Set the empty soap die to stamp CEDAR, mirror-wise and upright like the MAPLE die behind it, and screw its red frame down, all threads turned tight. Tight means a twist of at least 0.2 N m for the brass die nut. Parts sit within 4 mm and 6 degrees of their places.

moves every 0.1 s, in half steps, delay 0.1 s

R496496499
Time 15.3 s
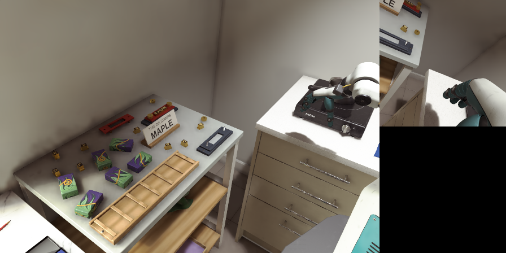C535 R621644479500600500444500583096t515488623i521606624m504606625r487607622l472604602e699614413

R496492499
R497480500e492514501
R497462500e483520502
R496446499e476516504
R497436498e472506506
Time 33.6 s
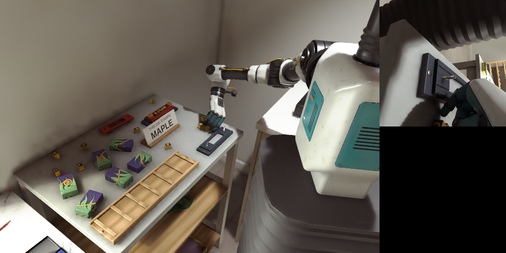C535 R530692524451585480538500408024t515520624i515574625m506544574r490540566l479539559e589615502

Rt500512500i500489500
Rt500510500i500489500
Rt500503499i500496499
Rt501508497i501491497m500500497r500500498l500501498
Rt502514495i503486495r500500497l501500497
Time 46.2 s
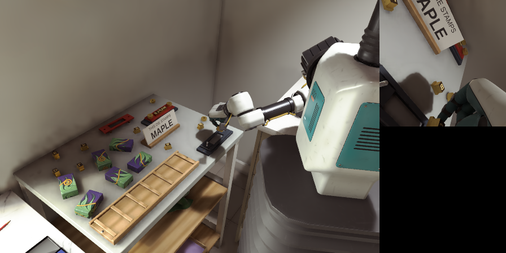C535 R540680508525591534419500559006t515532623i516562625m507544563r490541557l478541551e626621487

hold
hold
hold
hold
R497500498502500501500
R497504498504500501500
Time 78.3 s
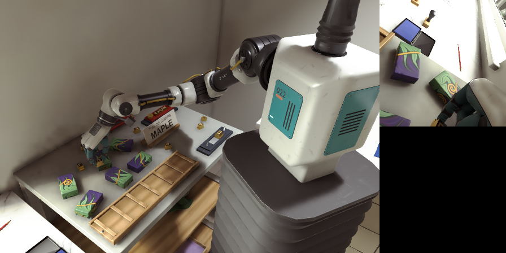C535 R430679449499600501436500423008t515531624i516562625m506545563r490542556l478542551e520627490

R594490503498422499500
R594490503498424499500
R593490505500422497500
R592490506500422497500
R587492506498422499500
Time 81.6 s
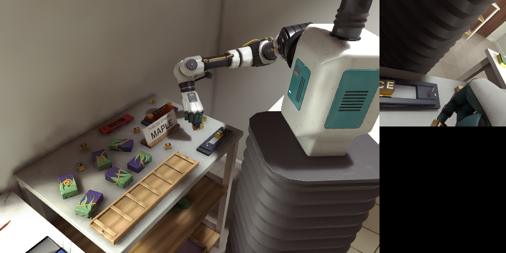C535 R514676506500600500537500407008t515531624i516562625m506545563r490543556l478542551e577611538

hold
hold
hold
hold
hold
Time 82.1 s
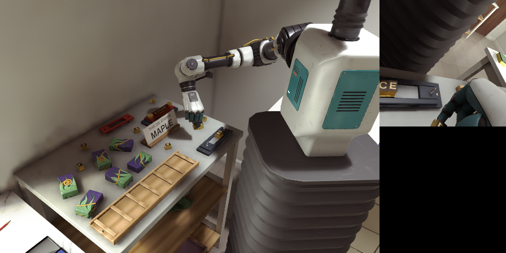C535 R514676507500600500536500407008t515531624i516562625m506545563r490543556l478542551e578611539

hold
hold
hold
R512496494500484500500
R530494491500466500500
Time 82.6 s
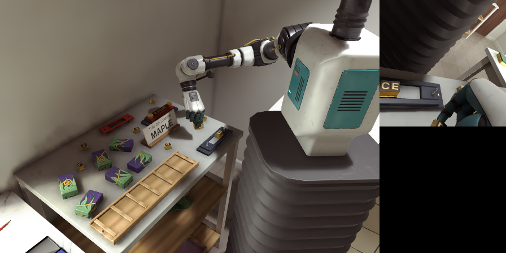C535 R514676507500600500536500407008t515531624i516562625m506545563r490543556l478542551e578611539

R555494485500446500500
R572494480500438500500
R580496479500432500500
R579502481501434498500
R558516485501446498500
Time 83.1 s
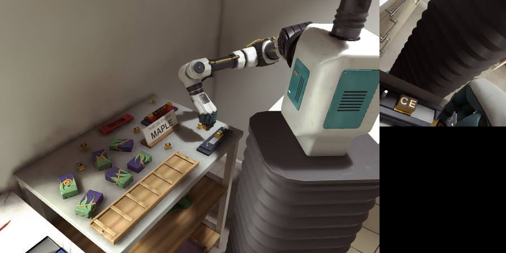C535 R527676504499600500570500428008t515531624i516562625m506545563r490543556l478542551e581610539

R537528489500462500500
R515522494500480500500
hold
hold
hold
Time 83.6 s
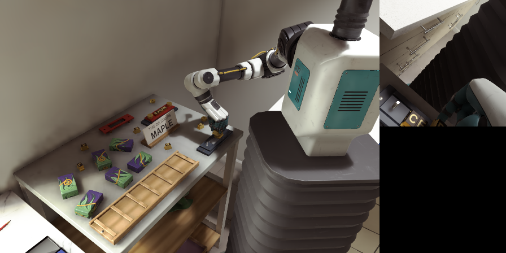C535 R536680502500600500587500451008t515531624i516562625m506545563r490543556l478542551e586620533

hold
hold
R497502498501496498500
R497508498501494498500
R498512496
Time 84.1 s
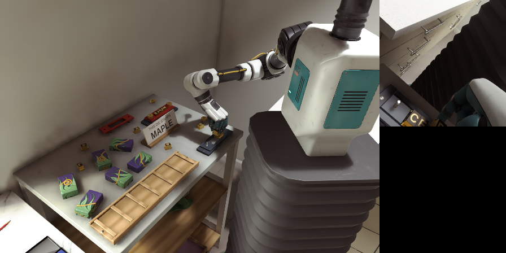C535 R535681502500600500588500452008t515531624i516562625m506545563r490543556l478542551e586621532

R500510497500498500500
R501510498
R500508500
R500508500
R498508499
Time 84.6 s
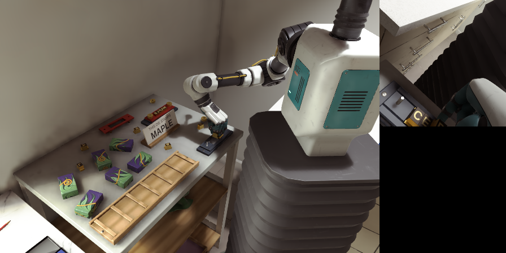C535 R536684503500600500589500454008t515531624i516562625m506545563r490543556l478542551e587626528

R500510497
R501510498
R502508501
R502508501
R500508500
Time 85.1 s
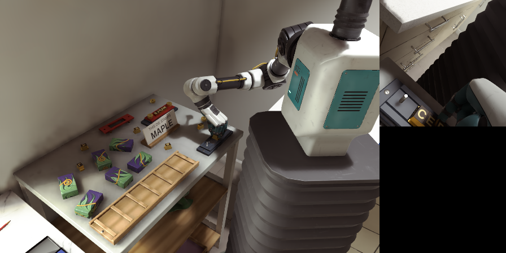C535 R536686503500600500589500454008t515531624i516562625m506545563r490543556l478542551e588629526

R501506498
hold
hold
R498498499
hold
hold
R500498497
Rt503516495i502486495
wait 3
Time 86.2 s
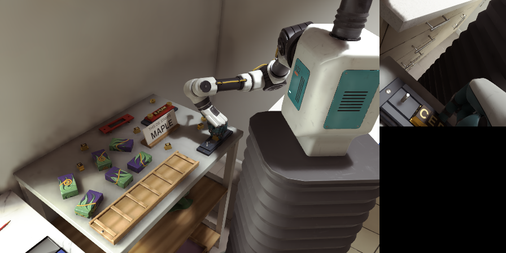C535 R536687503500600500589500454007t515531624i515562625m506545563r490543556l478542551e588630525

Rt502511497i501490497
Rt501503499i501497499
Rt500499500i500501500
R498498499t500497500i500503500
Rt500495500i500505500m500500501
Rt500494500i500507500m500501504r500499502l500498504
Ri500505500m500500506r500498506l500499504
Rm500500506r500499504l501497504
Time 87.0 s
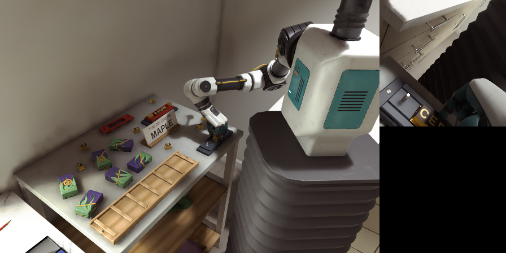C535 R536687503500600500589500454018t515524624i515569625m506545565r490542557l478540553e588630525

R497492498500502500500t500499501m500499505r501497504l501498503
R492470501499508502500m500499505r500498504l501499503
R476448504499518502500r500499503
R436446513496538502500r500500502
R401458519495554503500m500500501r500501501l500500501
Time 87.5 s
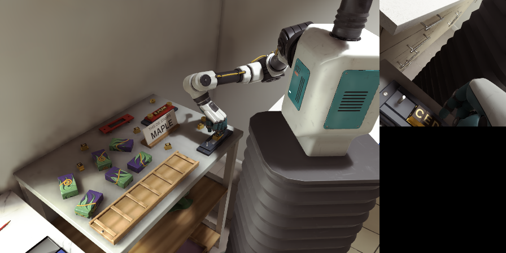C535 R533681504500600500585500447019t515523625i515571625m506544573r490539564l479539558e586623531

R394476521495558503500r500501501
R414484516498550503500r500501501
R451492507498532503500
R482494501r500500501
hold
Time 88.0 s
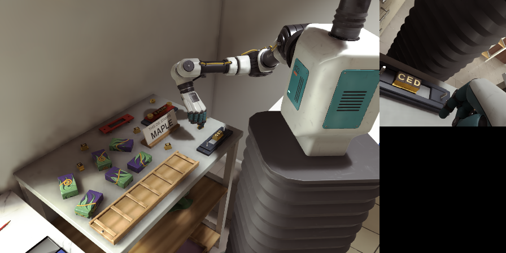C535 R514677508497600497559499420019t515523625i515571625m506544574r490540565l478538559e576620533

hold
hold
B502503506
B508509521
B515518540
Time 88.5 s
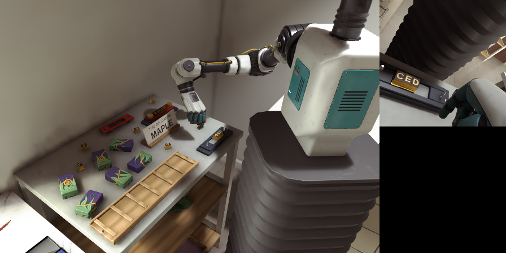C535 R513677507496600497560500420019t515523625i515571625m506544574r490540566l478538559e575619533

B519524552
B519525553
B516520543
B510511524
hold
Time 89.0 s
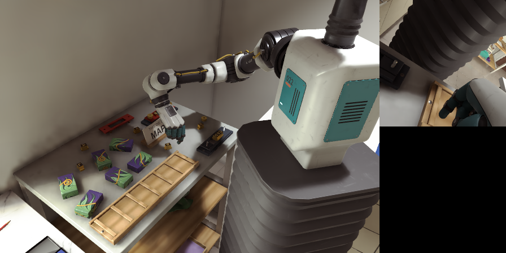C535 R492677480497600497572500431019t515523625i515571625m506544574r490540566l478538559e551619518

hold
hold
hold
hold
hold
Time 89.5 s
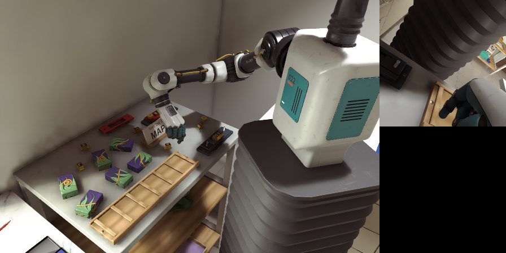C535 R493677482497600496572500431019t515523625i515571625m506544574r490540566l478538559e549619518

hold
hold
hold
hold
hold
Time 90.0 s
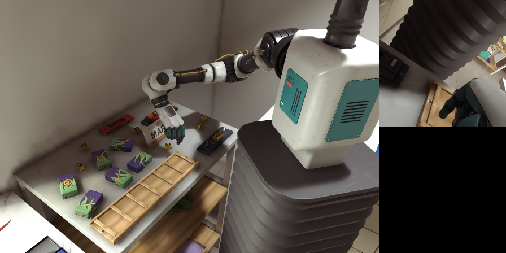C535 R492677481497600496572500431019t515523625i515571625m506544574r490540566l478538559e549619517

R482478496499520502500
R458462498498540503500
R422456502496560505500
R391466503496570505500
R364478502497578508500
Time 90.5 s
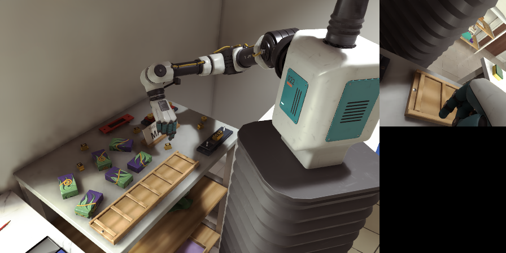C535 R483671481494600496551500414019t515523625i515571625m506544574r490540566l478538559e547612521

R355490500498578509500
R350500499500578510500
R348504499501576508500
R348510499501576508500
R350516499503576510500
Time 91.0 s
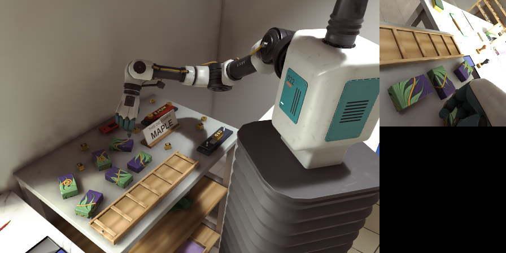C535 R448670483487599501491500400019t515523625i515571625m506544574r490540566l478538559e534623508

R350522499505578509500
R352526500507578508500
R366530498507574508500
R384534498507570508500
R414544496508560506500
